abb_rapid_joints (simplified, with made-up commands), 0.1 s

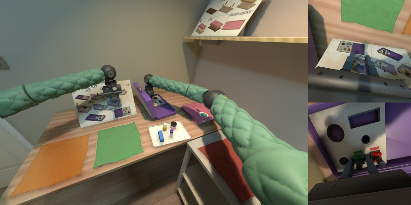R joints 82 23 -83 69 81 -91 -62, 968 -94 32, 0 0 -100, -96 -28 0, 34. L joints 90 42 -84 101 90 -96 70, 796 165 151, 0 0 -100, -18 98 0, 32. Torso joints 542. Base. Camera 154 -12 542, 83 -13 -54, -15 -99 0
T_ROB_R: MoveAbsJ [82.2,23.2,-82.9,68.7,81.4,-90.7,-61.5], v10, fine, tool0;
T_ROB_R: g_MoveTo 33.9;
T_ROB_L: MoveAbsJ [90.0,41.5,-83.8,101.2,90.3,-95.8,69.8], v10, fine, tool0;
T_ROB_L: g_MoveTo 32.4;
Set_torso [542.3];
Set_base [0.0,0.0,0.0];

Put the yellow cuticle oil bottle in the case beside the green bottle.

T_ROB_R: MoveAbsJ [83.2,23.5,-82.6,69.4,82.1,-91.7,-61.1], v80, fine, tool0;
